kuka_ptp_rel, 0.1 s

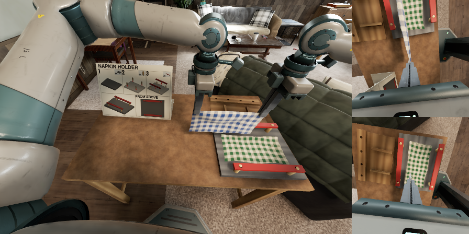R joints 106 52 -93 117 -76 94 -30, 520 -261 1032, 0 1 -100, -100 -10 0, 2. L joints 110 16 -95 109 108 -85 7, 493 -12 1033, -1 1 -100, -100 -10 0, 2. Torso joints 663. Base. Head 9 48. Camera 134 11 1387, 66 11 -75, 16 -99 0

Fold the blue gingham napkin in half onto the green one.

R: PTP_REL {A1 -0.15, A2 1.91, A3 -0.18, A4 -1.76, A5 -0.67, A6 0.58, A7 -3.64}
R: GRIP(0.0)
L: PTP_REL {A1 -0.39, A2 -2.99, A3 0.05, A4 -3.58, A5 -0.06, A6 -0.18, A7 -0.54}
L: GRIP(0.0)
SET_torso({t1 0.8})
